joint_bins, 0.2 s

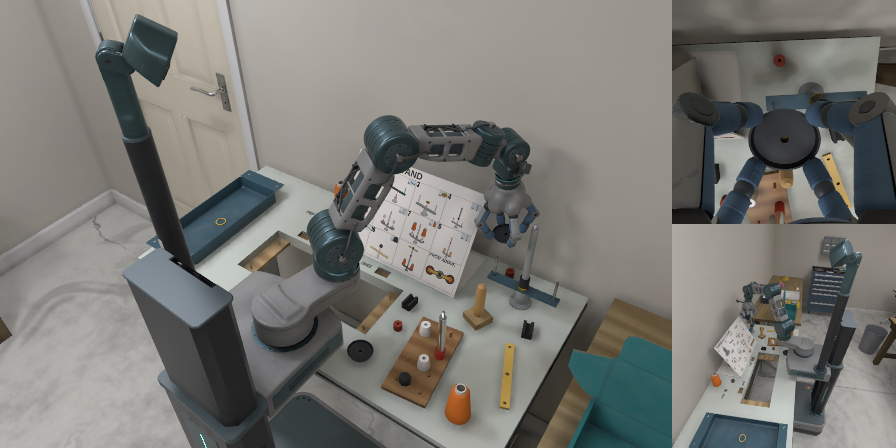R joints 11 24 23 89 -2 61 102, 594 -281 225, 11 -5 -99, -70 -71 -4, 60, tips 0 -39 157, 40 0 157, 0 40 157, -40 0 157. Torso joints 580. Base. Camera -483 -707 1206, 56 52 -65, 64 -76 -7

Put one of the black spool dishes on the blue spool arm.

128 124 149 120 132 132 135 73 128 128 128 128 128 128 128 128 128 128 128 128 128 128 128 128
